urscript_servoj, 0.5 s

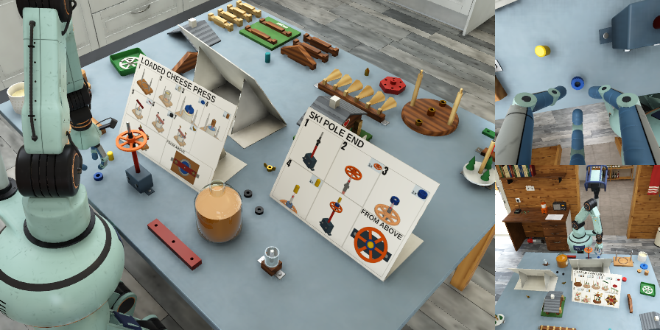R joints -50 26 139 -30 12 -149, 184 243 70, 0 -1 -100, -68 -73 1, 40, tips 0 -28 147, 24 14 146, -24 14 147. Torso joints 286. Base. Camera -299 -893 1169, 51 50 -70, 70 -72 0
servoj([-0.8645, 0.4528, 2.4334, -0.5153, 0.2063, -2.5918])
rq_move(183)
set_thumb([0.000, -0.028, 0.147])
set_index([0.024, 0.014, 0.146])
set_middle([-0.024, 0.014, 0.147])
set_torso([0.286])
set_base([0.000, 0.000, 0.0000])

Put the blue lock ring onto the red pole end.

servoj([-0.8482, 0.5188, 2.4219, -0.6894, 0.1580, -2.4303])
rq_move(184)
set_base([0.000, 0.000, -0.0002])
